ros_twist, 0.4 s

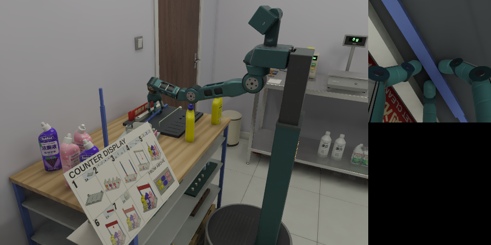R 710 -89 38, 1 -14 -99, -59 80 -12, 29, tips 0 -22 153, 20 12 152, -19 11 153. Base. Camera -178 1353 718, 39 -83 -41, -90 -44 2

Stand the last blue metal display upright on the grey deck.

twist: {linear: {x: 0.000, y: 0.000, z: 0.000}, angular: {x: 0.00, y: 0.00, z: 0.00}}
gripper: {position: 0.017}
thumb: {thumb_x: 0.000, thumb_y: 0.017, thumb_z: 0.000}
index: {index_x: -0.001, index_y: -0.001, index_z: 0.003}
middle: {middle_x: 0.015, middle_y: -0.009, middle_z: 0.001}
cmd_vel: {linear: {x: 0.000, y: 0.000}, angular: {z: 0.000}}
